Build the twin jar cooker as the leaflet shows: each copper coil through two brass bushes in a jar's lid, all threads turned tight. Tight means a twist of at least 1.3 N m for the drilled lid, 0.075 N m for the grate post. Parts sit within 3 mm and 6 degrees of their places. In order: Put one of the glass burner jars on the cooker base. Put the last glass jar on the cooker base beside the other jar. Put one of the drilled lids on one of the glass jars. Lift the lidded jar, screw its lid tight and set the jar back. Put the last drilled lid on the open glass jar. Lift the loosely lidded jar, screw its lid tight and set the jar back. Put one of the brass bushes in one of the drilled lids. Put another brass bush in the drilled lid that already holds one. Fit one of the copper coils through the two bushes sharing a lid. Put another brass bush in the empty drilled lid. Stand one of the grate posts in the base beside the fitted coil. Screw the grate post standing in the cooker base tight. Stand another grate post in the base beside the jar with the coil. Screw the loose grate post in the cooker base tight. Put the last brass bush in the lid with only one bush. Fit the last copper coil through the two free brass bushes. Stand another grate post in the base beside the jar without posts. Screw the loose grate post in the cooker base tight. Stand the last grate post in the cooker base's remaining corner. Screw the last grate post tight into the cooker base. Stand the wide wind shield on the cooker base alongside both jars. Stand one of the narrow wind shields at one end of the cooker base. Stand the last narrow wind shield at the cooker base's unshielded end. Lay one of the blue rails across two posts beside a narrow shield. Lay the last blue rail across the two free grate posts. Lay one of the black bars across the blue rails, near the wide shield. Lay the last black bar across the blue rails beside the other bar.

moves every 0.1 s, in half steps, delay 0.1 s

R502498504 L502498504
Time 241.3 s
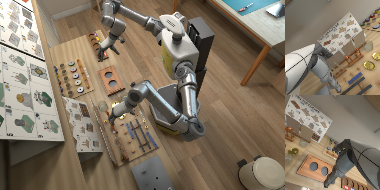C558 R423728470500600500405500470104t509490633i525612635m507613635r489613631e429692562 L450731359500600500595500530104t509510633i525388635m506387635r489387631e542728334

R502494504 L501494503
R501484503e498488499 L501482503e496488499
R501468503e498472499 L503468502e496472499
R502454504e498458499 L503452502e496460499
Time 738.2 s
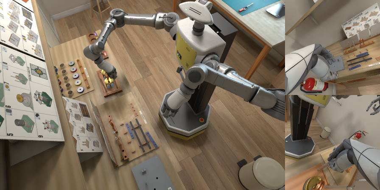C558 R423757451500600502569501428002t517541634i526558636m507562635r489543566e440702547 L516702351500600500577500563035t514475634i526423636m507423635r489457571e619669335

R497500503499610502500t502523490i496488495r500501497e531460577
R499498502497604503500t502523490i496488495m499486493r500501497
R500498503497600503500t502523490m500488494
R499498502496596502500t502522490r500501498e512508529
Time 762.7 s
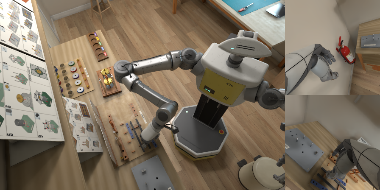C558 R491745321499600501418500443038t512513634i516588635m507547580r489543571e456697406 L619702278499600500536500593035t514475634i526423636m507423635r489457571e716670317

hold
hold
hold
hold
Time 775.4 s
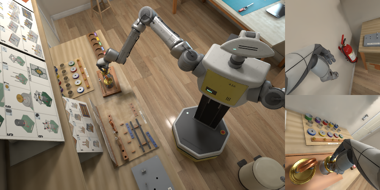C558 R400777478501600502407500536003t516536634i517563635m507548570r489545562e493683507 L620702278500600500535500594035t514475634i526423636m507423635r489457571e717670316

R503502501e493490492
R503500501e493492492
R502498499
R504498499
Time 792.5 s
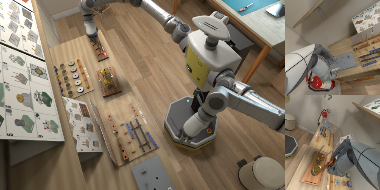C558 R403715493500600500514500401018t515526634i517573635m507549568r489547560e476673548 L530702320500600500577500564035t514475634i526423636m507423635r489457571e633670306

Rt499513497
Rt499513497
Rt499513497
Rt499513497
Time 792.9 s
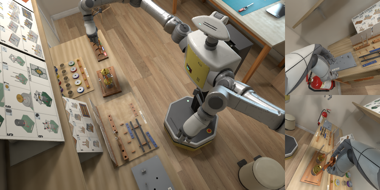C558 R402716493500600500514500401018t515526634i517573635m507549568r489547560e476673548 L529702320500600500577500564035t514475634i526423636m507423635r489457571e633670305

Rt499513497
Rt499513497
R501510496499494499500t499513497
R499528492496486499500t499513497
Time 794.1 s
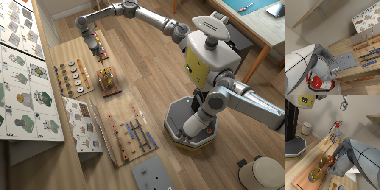C558 R399740485507599492549490413018t515526634i517573635m507549568r489547560e462685534 L529702320500600500577500564035t514475634i526423636m507423635r489457571e633670305

R499522492499488499500t499513497
R501508499t499513497
Rt499513497
Rt499513497
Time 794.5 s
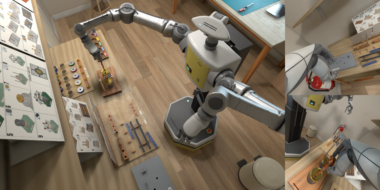C558 R399746482509599492557488419018t515526634i517573635m507549568r489547560e458689528 L529702320500600500577500564035t514475634i526423636m507423635r489457571e633669306

R503496500t499513497
Rt499513497
R503500500t499513497
R504506498497496500500t499513497
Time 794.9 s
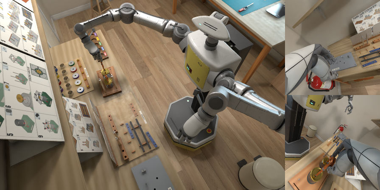C558 R399746482509599492557488419018t515526634i517573635m507549568r489547560e458689528 L529702320500600500577500564035t514475634i526423636m507423635r489457571e633670306

R504512498496494499500t499513497
R503514497t498513497
R501514499t498513497
R503512500t498513497
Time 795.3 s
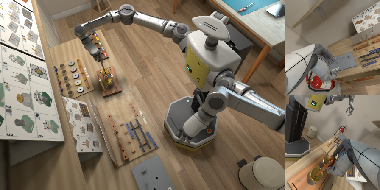C558 R399749482510599490559486421018t515526634i517573635m507549568r489547560e457691527 L529702320500600500577500564035t514475634i526423636m507423635r489457571e633670306

R504508501t498513497
R504506501t498513497
R503506500t498513497
R503506500t498513497
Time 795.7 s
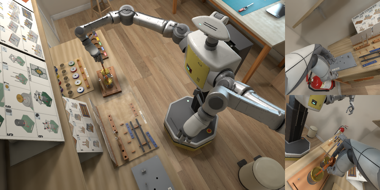C558 R399751482510599490559486421018t515526634i517573635m507549568r489547560e457692527 L530702320500600500577500564035t514475634i526423636m507423635r489457571e633669306

R503506500t498513497
Rt498513497
Rt498513497
Rt498513497
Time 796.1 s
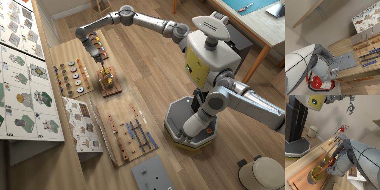C558 R399752482510599490559486421018t515526634i517573635m507549568r489547560e457693527 L529702320500600500577500564035t514475634i526423636m507423635r489457571e633669306

Rt498513497
Rt498513497
Rt498513497
R501498501t498513497
R503498503t498513497
R503498503t498513497
Rt498513496
Rt498513496
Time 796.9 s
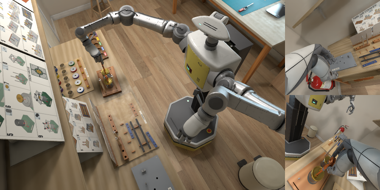C558 R399752482510599490559486421018t515526634i517573635m507549568r489547560e457693527 L529702320500600500577500564035t514475634i526423636m507423635r489457571e633669306

Rt498513497
R503500500t498513497
R503502500t498513497
R503504500t498513497
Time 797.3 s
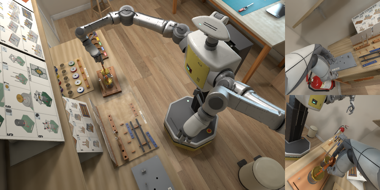C558 R399752482510599490559486421018t515526633i517572635m507549568r489547560e457693527 L530702320500600500577500564035t514475634i526423636m507423635r489457571e633669306

R503504500t498513497
Rt498513497
Rt498513497
Rt498513497
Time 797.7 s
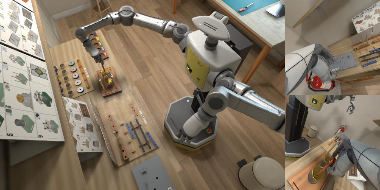C558 R399753482510599490559486421018t515526633i517572635m507549568r489547560e457693527 L529702320500600500577500564035t514475634i526423636m507423635r489457571e633670306

Rt498513497
Rt498513497
R503502500t498513497
R503510500t498513497
R503520500t498513497
R503526500t498513497
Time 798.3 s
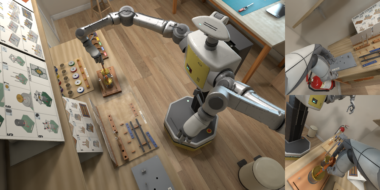C558 R399754482510599490559486421018t515526633i517572635m507549568r489547560e457694527 L530702320500600500577500564035t514475634i526423636m507423635r489457571e633669306

R503530500t498513497e495512490
R503530503t498513497
R503530503t497513497
R503530500499500501500t497513497
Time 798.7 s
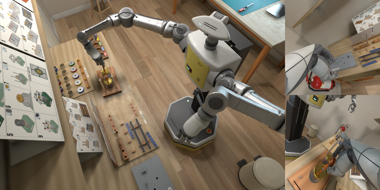C558 R399761482510599490559486421018t515526633i517572635m507549568r489547560e456696527 L529702320500600500577500564035t514475634i526423636m507423635r489457571e633669306

R503530500t497513497
R503530500t497513497e496528496
R503524500t497513497e496526496
R503516500t497513497
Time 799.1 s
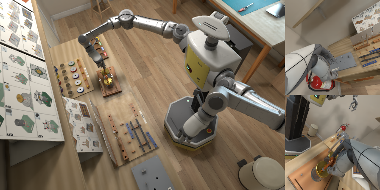C558 R399767482510599490559486421018t515526633i517572635m507549568r489547560e456700527 L529702320500600500577500564035t514475634i526423636m507423635r489457571e633669306

R503506500t497513497
Rt497513497
Rt497513497
Rt497513497
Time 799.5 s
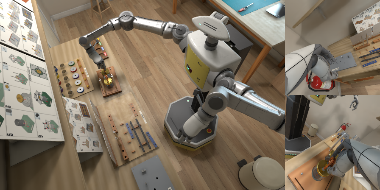C558 R399770482510599490559486421018t515526633i517572635m507549568r489547560e456702527 L530702320500600500577500564035t514475634i526423636m507423635r489457571e633670306

Rt498512498i502488497
Rt499505499i501494499
Rt500500499i499500500
Rt500499500i500501500
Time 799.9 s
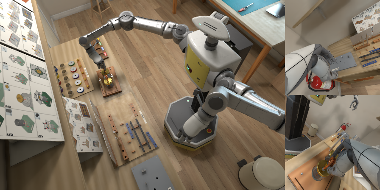C558 R399770482510599490559486421019t514525634i517573636m507549568r489547560e456702527 L529702320500600500577500564035t514475634i526423636m507423635r489457571e633670305

Ri500501500
Rt500499500i500501500
Rt500499500i500502500
Rt499495500i500506500m500499502r500499502
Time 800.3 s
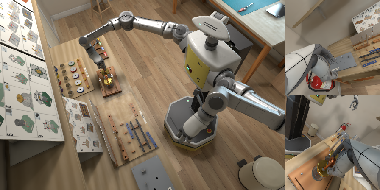C558 R399770482510599490559486421022t514524634i517575636m507549568r489547560e456702527 L529702320500600500577500564035t514475634i526423636m507423635r489457571e633670305

Rt499492500i500510500m500499506r500497506
Rt499494500m500498508r500497507
Rt500498500m500499508r500498507
Rr500499505
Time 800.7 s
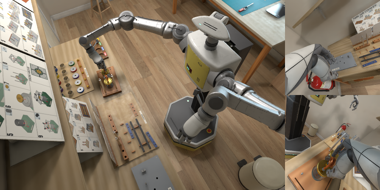C558 R399770482510599490559486421033t513517634i517585636m507546577r489544567e456702527 L530702320500600500577500564035t514475634i526423636m507423635r489457571e633670305

Rm500501503
Rr500500502
hold
R501494501
R501486501m500500501
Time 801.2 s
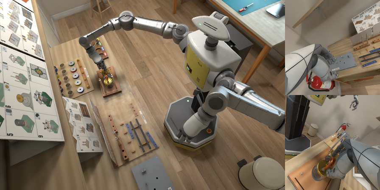C558 R399770482510599490559486421033t513517634i517585636m507547580r489543571e456702527 L529702320500600500577500564035t514475634i526423636m507423635r489457571e633670305

R503474500
R504464501
R503462500
R503466500
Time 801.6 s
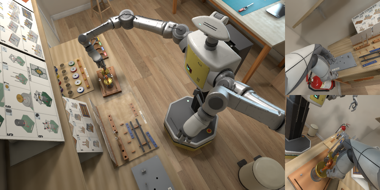C558 R399764482509599490559486421033t513517634i517585636m507547580r489543571e456699528 L530702320500600500577500564035t514475634i526423636m507423635r489457571e633670306

R503478500
hold
hold
hold
hold
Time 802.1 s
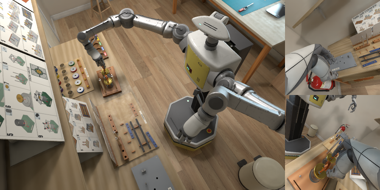C558 R399761482510599490559486421033t513517634i517585636m507547580r489543571e457698528 L529702320500600500577500564035t514475634i526423636m507423635r489457571e633670305

Rt499496501i501505501m499500507
Rt498487502i504515501m498505526
Rt497479501i505519501m498531547
Rt497479498i507519498m502558544
Ri503510498m502555525
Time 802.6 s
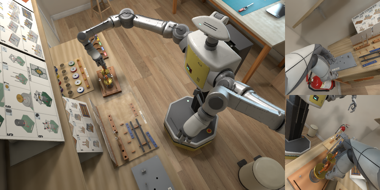C558 R399761482510599490559486421070t510499635i522605637m507565622r489543571e457698528 L530702320500600500577500564035t514475634i526423636m507423635r489457571e633670305

Rt499494498i503506498m500533504
Rm500513499
hold
R503492500t501505501i500501500m500496500
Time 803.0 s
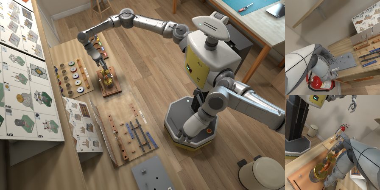C558 R399761482510599490559486421104t509490633i525609636m507611635r489543571e457698528 L530702320500600500577500564035t514475634i526423636m507423635r489457571e633670305

R503470500t501509501i500498499m500491500
R503442500t502511500i500494499m500489500
R504414501t502510500i500491499m500489500e501460493
R509400492500502500500t502510500i500491500m500489500
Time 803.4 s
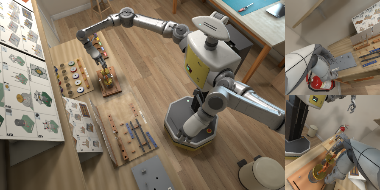C558 R399756482509599490559486421089t510499634i525605635m507603635r489543571e457696529 L529702320500600500577500564035t514475634i526423636m507423635r489457571e633670305

R522404469501510501500t502510500i500491500m500489500
R538426442503518500500t502511500i500490500m500490500
R553458419503526500500t502511500i500489500m500490500e525466532
R559484406501530501500t502510500i500489500m500490500e526468531
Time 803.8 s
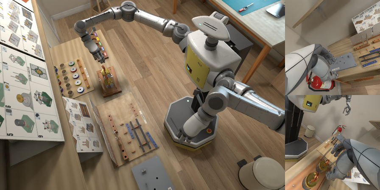C558 R402738476508599490554488417062t512512634i525593635m507589635r489543571e461686532 L530702320500600500577500564035t514475634i526423636m507423635r489457571e633670305

R563496398501532501500t501509500i500490500m500489500
R563498398501532501500t501509500i500490500m500490500
R566498398501532501500t501508500i500490500m500496500
R565500400500532503500t500502500i500496500m500497500e508472497
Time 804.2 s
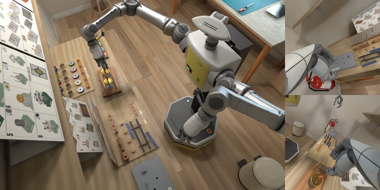C558 R414736456505600492535491407036t514525634i525579635m507575635r489543571e465680537 L530702320500600500577500564035t514475634i526423636m507423635r489457571e633670305

R564498397500534503500t500502500i500496500e505464486
R562498397500534503500t499500500i500499500e497466473
R557498393500532503500t500498500i501500500e492462458
R548500391500530500500t500501500i500499500e485458436
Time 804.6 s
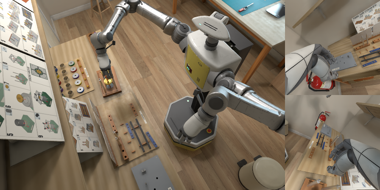C558 R428736433502600494510494401028t515528634i525573635m507572635r489543571e466672533 L530702320500600500577500564035t514475634i526423636m507423635r489457571e633670305

R531500386500530500500t500504500i500498500m500498500e482454418
R517500384501530501500t500499500i499500500m500500501
R508500382501528501500t500499500i501500500m500500501
R504500381500528503500t500500501i501500500m500501500e488458377
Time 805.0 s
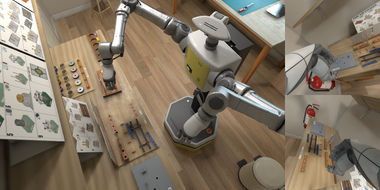C558 R433736409501600496489496401027t515528634i525572635m507572636r489543571e462662514 L530702320500600500577500564035t514475634i526423636m507423635r489457571e633670305

R501500381500528503500t500502500i500499500m500500499e495460373
R500498382501528501500e502468371
R501498384501528501500e506480369
R500498382500528503500e510490370
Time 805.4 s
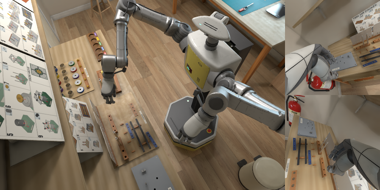C558 R433736385501600498470498405026t515530634i526571635m507572635r489543571e462656488 L530702320500600500577500564035t514475634i526423636m507423635r489457571e633670305

R500500382500528503500e515500372
R500500382501528501500e519510370
R500502385501528501500e523520368
R500514394501526501500e525530378
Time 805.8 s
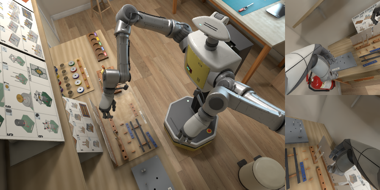C558 R433736361501600500452500412026t515530634i525571635m507572635r489543571e466656463 L530702319500600500577500564035t514475634i526423636m507423635r489457571e633670305

R501546421500520503500e518542401
R500572455500512503500e504548432
R499572483e498542460
R500550497
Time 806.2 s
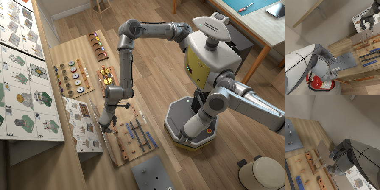C558 R433744347501600501442502419026t515530634i525571635m507572635r489543571e468662450 L530702319500600500577500564035t514475634i526423636m507423635r489457571e633670305

R502526504
R503506503
hold
hold
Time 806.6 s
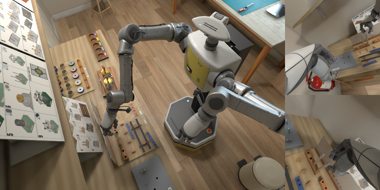C558 R433751346500600501442501419026t515530634i525571635m507572635r489543571e468666448 L530702320500600500577500564035t514475634i526423636m507423635r489457571e633670305

hold
hold
R498498506
hold
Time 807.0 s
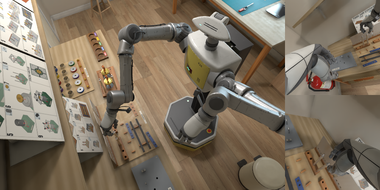C558 R433751346500600501442501419026t515530634i525571635m507572635r489543571e468666448 L530702319500600500577500564035t514475634i526423636m507423635r489457571e633670305

R500498506
hold
hold
R502514504499500501500
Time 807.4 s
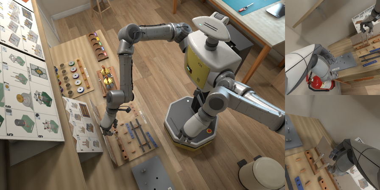C558 R432751347500600500442501419026t515530634i525571635m507572635r489543571e468666448 L530702319500600500577500564035t514475634i526423636m507423635r489457571e633670305

R502528504
R502538504
R500536503
R502534504
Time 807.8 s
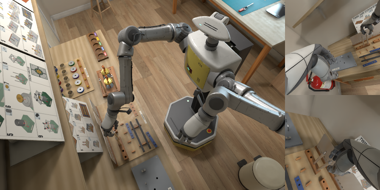C558 R432758347500600500442500419026t515530634i525571635m507572635r489543571e466670447 L530702319500600500577500564035t514475634i526423636m507423635r489457571e633670305

R502530504e495522490
R502520504e498516490
Re501508493
R503498503
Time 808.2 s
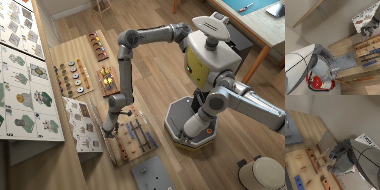C558 R432762347500600500442500419026t515530634i525571635m507572635r489543571e465672446 L530702320500600500577500564035t514475634i526423636m507423635r489457571e633670305

hold
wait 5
Rt500502500i500497500m500497500
R503498503t501504500i500495500m500496500
Ri500495500m500496500
